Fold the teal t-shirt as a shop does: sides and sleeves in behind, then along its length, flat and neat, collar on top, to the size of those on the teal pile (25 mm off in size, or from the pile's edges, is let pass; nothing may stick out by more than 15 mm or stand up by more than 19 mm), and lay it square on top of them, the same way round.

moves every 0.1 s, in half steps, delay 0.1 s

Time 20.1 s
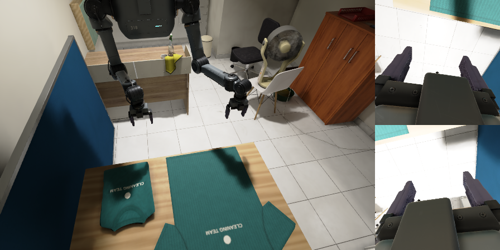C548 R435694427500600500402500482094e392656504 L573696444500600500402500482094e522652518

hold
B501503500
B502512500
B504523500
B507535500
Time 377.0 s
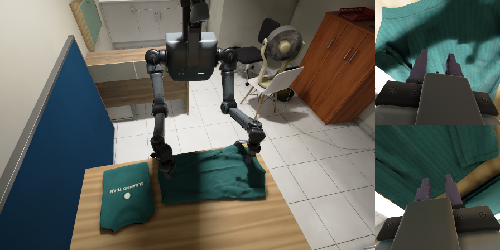C548 R475747372506600493473494404030e457703463 L596744397504600491473493404038e574714484

R520496500503466505500 L496492501505466503500e498492488
R520496500503468505504 L496494501505468505504
R520498500505472505500 L496496501505472505500
R518498500503474504500 L496498501505476503500
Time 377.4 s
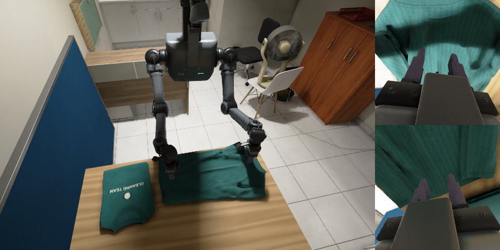C548 R479746372503600497499497400038e458698459 L595742397502600496499496400047e574713482

R516498499503480504500 L498498500504480501500
R512500500503486504500 L498500500502484502503
R508500498500490502500 L498500500502490502500
R506500501500492500503 L498500500502494502500
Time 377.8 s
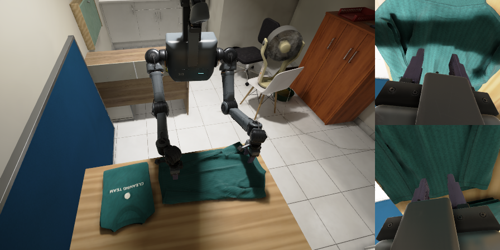C548 R483746371500600500515500401038e459694456 L594742397501600499515499401050e574712481

L498500500500496500500
L500500500
L500500500500500500500
hold
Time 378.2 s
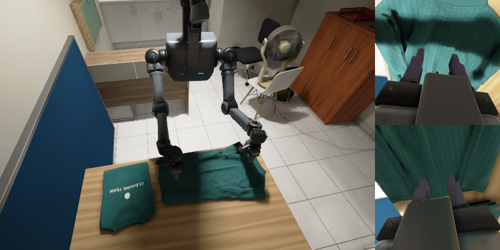C548 R483746371500600500518500402038e460694456 L594742397500600500518500402050e574712481

L500500500
hold
hold
B496500500
B483499500
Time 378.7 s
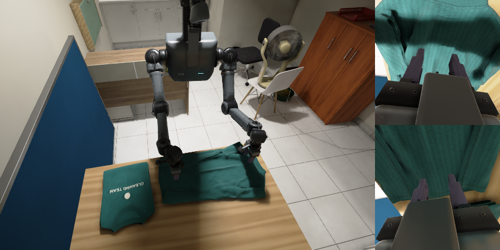C548 R483745371500600500518500402041e460694456 L594742397500600500518500402050e574712480

B467497500
B456495500
B454495500
B460496499
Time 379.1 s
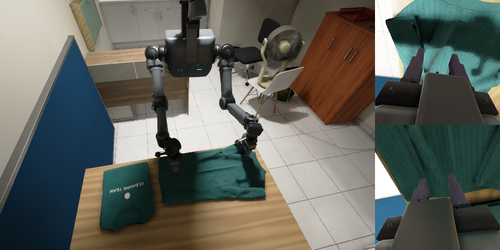C548 R481746387500600500518500402041e458694468 L591742413500600500518500402050e572712493

L503496493 B473497499
B489499500
hold
hold
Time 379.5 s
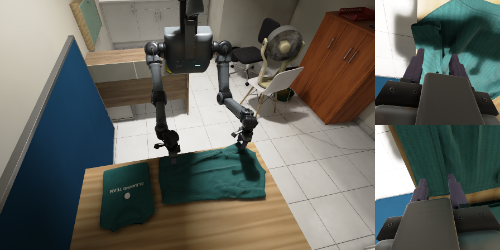C548 R479746397500600500518500402041e455694481 L589742423500600500518500402050e570712506

hold
hold
hold
hold
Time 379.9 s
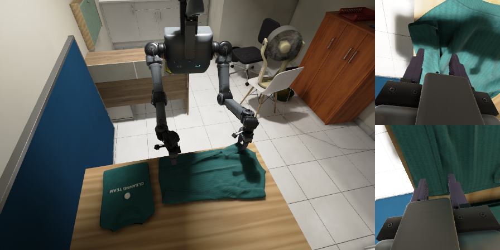C548 R479746396500600500518500402041e455694480 L590742422500600500518500402050e570712505

hold
L503504504
L507510507500500500497
L512516510
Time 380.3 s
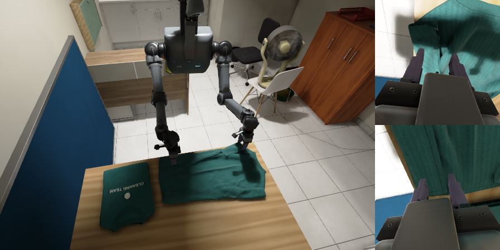C548 R479746396500600500518500402041e455694480 L590743422500600500518500402050e570712505

L517520511
L517524513
L515526511
L510530508500500500495
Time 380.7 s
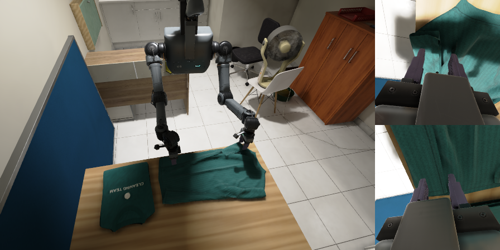C548 R479746396500600500518500402041e455694480 L594747425500600500518500402047e571714508

L507530505
L503530504
L500530502
L500530502
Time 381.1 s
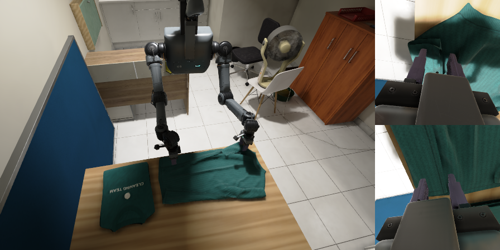C548 R479746396500600500518500402041e455694480 L595754426500600500518500402042e572716510

L500528500
L500520500
L500514498
hold
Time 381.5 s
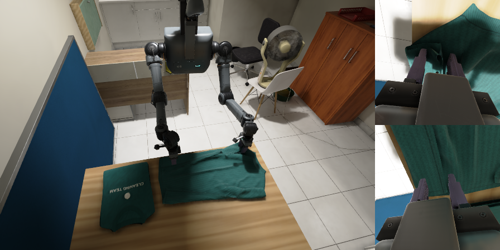C548 R479746396500600500518500402041e455694481 L595759426500600500518500402042e574716512

L500502500
L500500500500500500496
L500500500
hold
hold
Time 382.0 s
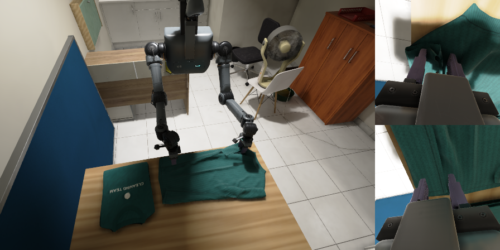C548 R479746396500600500518500402041e455694480 L595760426500600500518500402041e574716512

L500500498500500500495
hold
L502498498
L502498498500500500496
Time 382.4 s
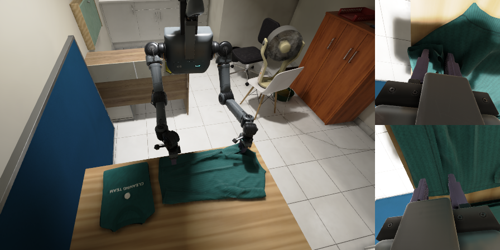C548 R479746396500600500518500402041e455694480 L595760425500600500518500402033e574716511

hold
hold
hold
L500500500500500500496
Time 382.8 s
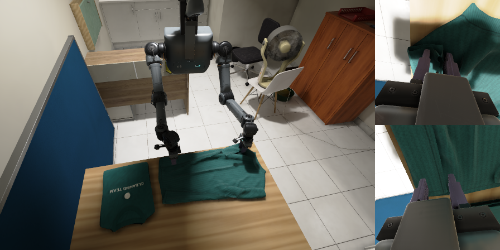C548 R479746396500600500518500402041e455694480 L595760425500600500518500402030e574716511

L500500498
hold
L502500498
hold
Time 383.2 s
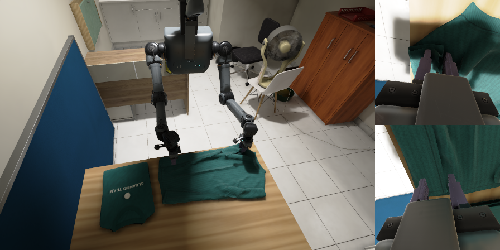C548 R479746396500600500518500402041e455694480 L595760425500600500518500402026e574716511

L500500500
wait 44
L500500500500500500496
hold
L500500498500500500496
L500500498500500500497
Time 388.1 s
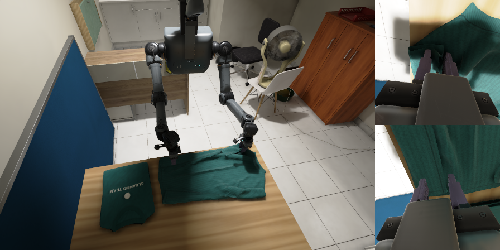C548 R479746396500600500518500402041e455694480 L595760425500600500518500402022e574716511

hold
hold
L502500500500500500497
hold
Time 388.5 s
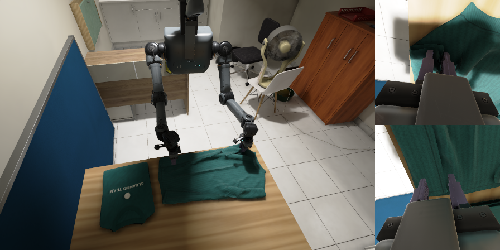C548 R479746396500600500518500402041e455694480 L595760424500600500518500402019e574716510

hold
L500500498500500500497
hold
L500500498498500500497
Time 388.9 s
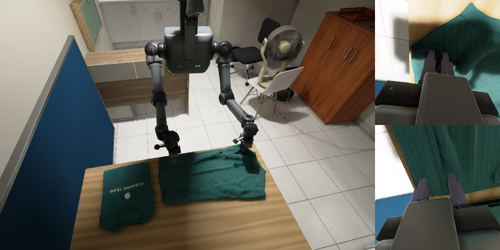C548 R479746396500600500518500402041e455694480 L595760424500600500518500402013e574715510

L500500500498500500496
L500500500500500500500
hold
L502500498
